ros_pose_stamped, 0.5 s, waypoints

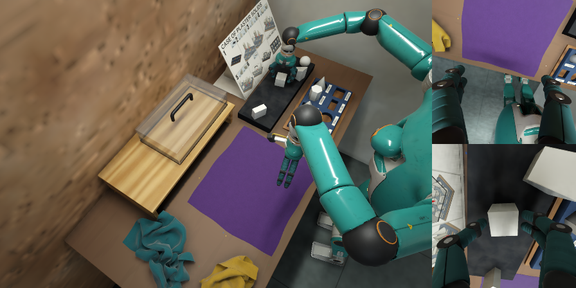R 563 -383 82, 1 0 -100, -100 -3 -1, 59, tips 0 -39 145, 12 37 146, -12 38 147. L 431 170 297, 0 0 -100, 1 -100 0, 126, tips 0 75 145, 12 -74 147, -12 -74 147. Base. Camera 469 633 1121, 21 -47 -86, -93 -36 -4
right_pose: {position: {x: 0.5626, y: -0.3829, z: 0.0815}, orientation: {x: -0.719, y: 0.695, z: 0.000, w: 0.004}}
right_gripper: {position: 0.0589}
right_thumb: {thumb_x: 0.0000, thumb_y: -0.0385, thumb_z: 0.1453}
right_index: {index_x: 0.0115, index_y: 0.0374, index_z: 0.1463}
right_middle: {middle_x: -0.0115, middle_y: 0.0376, middle_z: 0.1465}
left_pose: {position: {x: 0.4314, y: 0.1704, z: 0.2968}, orientation: {x: 1.000, y: 0.004, z: 0.002, w: 0.002}}
left_gripper: {position: 0.1261}
left_thumb: {thumb_x: 0.0000, thumb_y: 0.0751, thumb_z: 0.1454}
left_index: {index_x: 0.0115, index_y: -0.0740, index_z: 0.1466}
left_middle: {middle_x: -0.0115, middle_y: -0.0740, middle_z: 0.1466}
base: {forward: 0.0000, left: 0.0000, turn_left: 0.000}

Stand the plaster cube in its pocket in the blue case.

right_pose: {position: {x: 0.5625, y: -0.3826, z: 0.0817}, orientation: {x: -0.719, y: 0.695, z: 0.000, w: 0.004}}
right_gripper: {position: 0.0408}
right_thumb: {thumb_x: 0.0000, thumb_y: -0.0289, thumb_z: 0.1454}
right_index: {index_x: 0.0115, index_y: 0.0281, index_z: 0.1463}
right_middle: {middle_x: -0.0115, middle_y: 0.0282, middle_z: 0.1466}
left_pose: {position: {x: 0.4314, y: 0.1704, z: 0.2967}, orientation: {x: 1.000, y: 0.004, z: 0.002, w: 0.002}}
